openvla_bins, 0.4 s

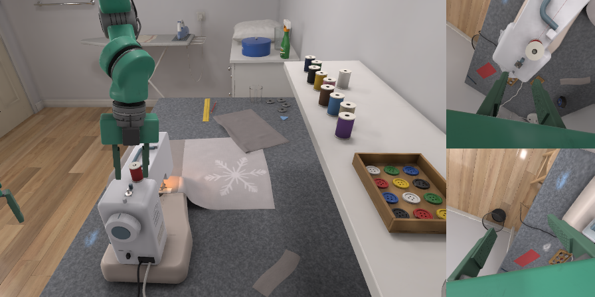R -554 189 679, 3 83 55, 81 -34 47, 104. L -203 61 632, -10 91 40, 94 -4 33, 46. Base. Camera 738, -3 -83 -55

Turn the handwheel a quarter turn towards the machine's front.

128 128 128 128 128 128 255 136 158 104 141 138 183 112 128 128 128
